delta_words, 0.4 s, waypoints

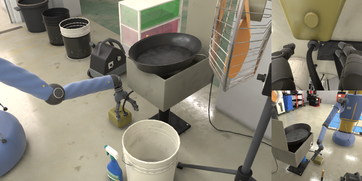R -86 1265 1409, 30 90 -32, 76 -2 65, 140, tips 0 -83 177, 15 81 179, -15 77 179. Camera 1388, -1 60 80, 100 2 0

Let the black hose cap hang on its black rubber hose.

R left 32 up 21 away 33 cw 1 tipleft 1 open 12t500491499i500510499m500513499
